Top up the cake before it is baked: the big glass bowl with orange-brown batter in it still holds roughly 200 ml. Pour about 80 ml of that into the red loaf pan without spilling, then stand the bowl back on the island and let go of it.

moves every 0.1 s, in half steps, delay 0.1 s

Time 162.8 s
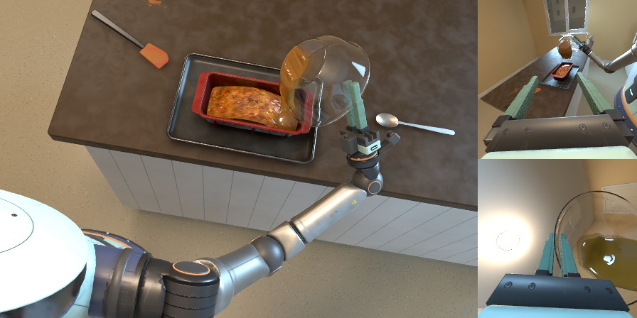C568 R566696376470429564457570557010e525752297 L395687365595516528528504404080e323741320

Re496500508
Re496500508
Re496500508
Re496500508
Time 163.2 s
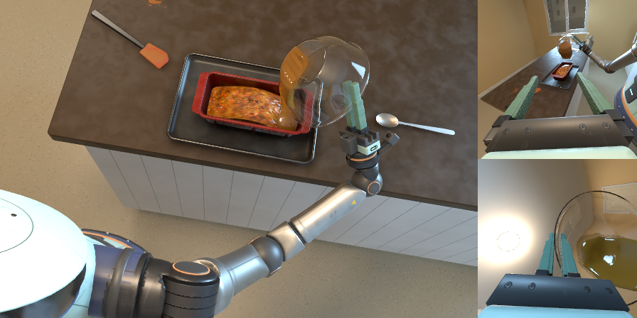C568 R566696376470429564457570557010e525752297 L395687364595516528528504404080e323741319

Re496500508
Re496500508
Re496500508
Re496500508
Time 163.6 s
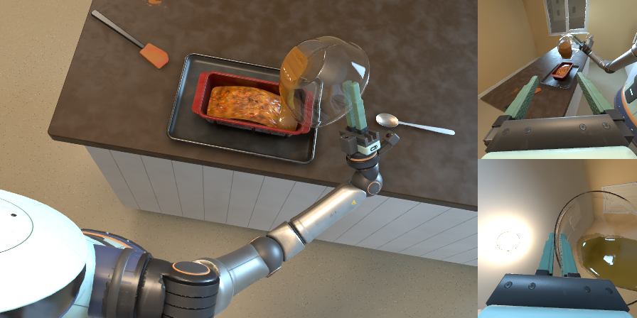C568 R566696376470429564457570557010e525752297 L395687364595516528528504404080e323741319

Re496500508
Re496500508
R502494499e494502508
R516504497507500514500e489504512
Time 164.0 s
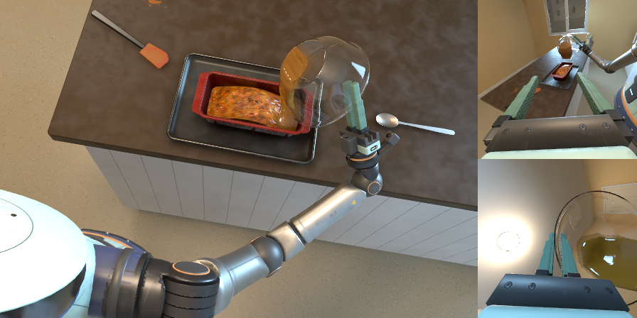C568 R566696376470429564457570557010e525752297 L395687364595516528528504404080e323741320

R529512492509500525500e483506512
R525512493509500525500e484506510
R516504497506500517500e488504508
R498494501503500503500e494500508
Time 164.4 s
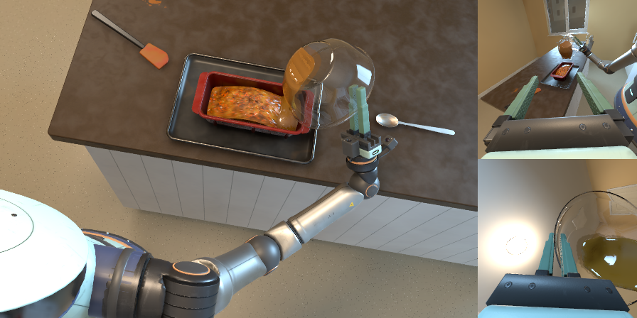C568 R571699375479425562449563559010e523753298 L395687364595516528528504404080e323741320

R484482502502500493500e502498506
R470472504501500485500e505496502
R462470505501500478500e509494501
R460470506501500478500e509494501
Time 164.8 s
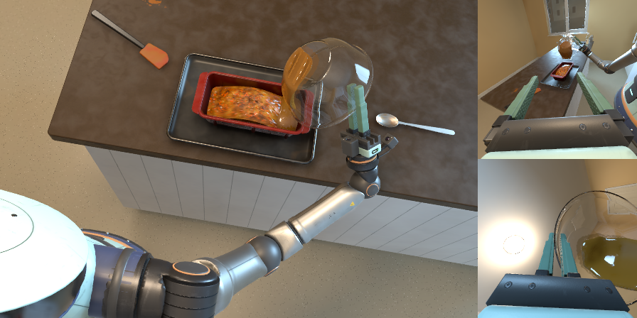C568 R567697376472429564456569557010e526752297 L395687364595516528528504404080e323741320

R464474506500500481500e507496502
R478482504500500489500e502498506
R491490499504500499500e498500507
R509498497506500511500e490502508
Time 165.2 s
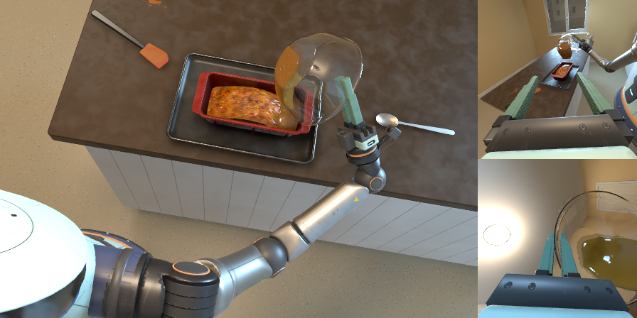C568 R561693377461436566466576555010e527751297 L395687364595516528528504404080e323741320

R523506494507500521500e487504511
R535512492510500528500e483508512
R540516492509502531500e481508513
R536516494508502529500e481508513
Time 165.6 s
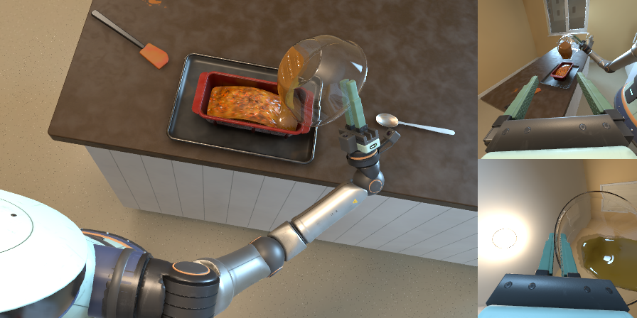C568 R567696376471429564456569557010e525752298 L395687364595516528528504404080e323741320

R527512493509500525500e485506512
R513504495e491504510
R499494498504500505500e496500508
R482482502502500493500e499498504
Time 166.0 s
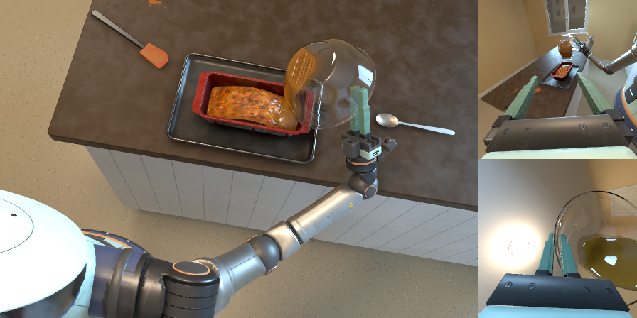C568 R571699375479425562449563559010e524753298 L395687364595516528528504404080e323741320

R470474504501500485500e506496504
R462470507499500479500e510494503
R460470506500500477500e509494501
R463476504500500481500e507496502
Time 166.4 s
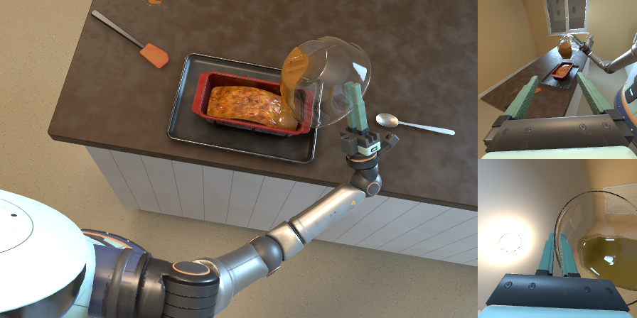C568 R565695376468431565460572556010e526752297 L395687365595516528528504404080e323741320

R475482502502500489500e501498504
R492488501504500501500e498500507
R509496497506500511500e493502509
R523506494507500521500e487504511
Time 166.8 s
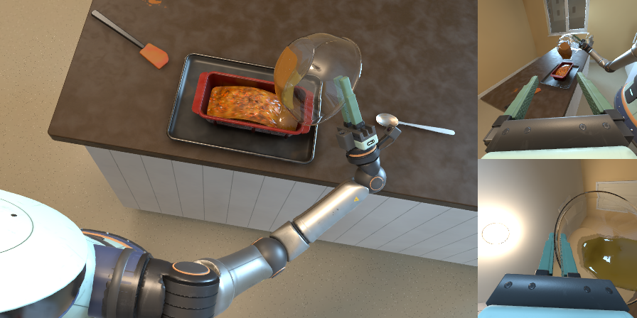C568 R561693377462435565465576556010e527751297 L395687364595516528528504404080e323741320

R535512492509500526500e483506512
R538516493509500531500e481508513
R536516494509500531500e481508513
R526512495508500523500e485506512
